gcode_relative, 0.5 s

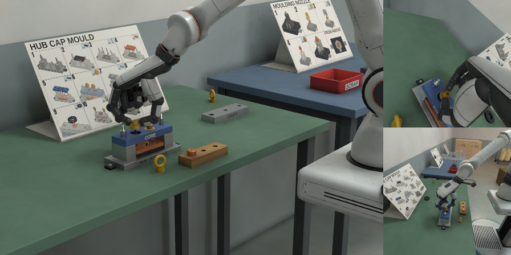R 603 297 91, -2 4 -100, 89 46 1, 9, tips 25 44 155, 25 86 157, 9 64 89, -14 61 80, -31 59 72. Base. Camera -550 1365 608, 63 -71 -32, -75 -67 -1

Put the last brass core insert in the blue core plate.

G91 G1 X0.8 Y-0.6 Z-8.7 A0.3 B-0.5 C0.0 S0.0
